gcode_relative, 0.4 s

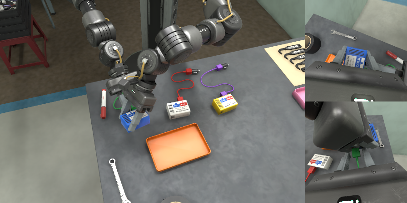R 711 264 107, 55 68 -48, 81 -57 13, 38. L 775 272 131, 64 -15 -76, -51 -82 -27, 55. Camera 1057 488 764, -51 -23 -83, -41 91 0

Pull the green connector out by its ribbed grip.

T1 G91 G1 X0.0 Y0.1 Z0.0 A0.0 B0.0 C0.0 S0.0
T2 G91 G1 X0.0 Y0.1 Z0.0 A0.0 B0.0 C0.0 S44.6
